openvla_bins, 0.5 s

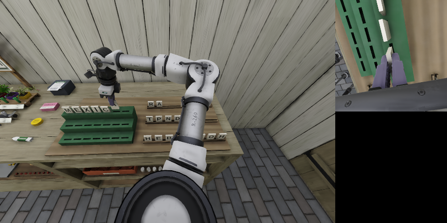R -281 -47 590, -19 67 72, -4 -74 68, 6. Base. Camera 596, 0 -67 -74

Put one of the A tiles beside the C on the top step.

126 132 133 128 128 128 0 128 128 128
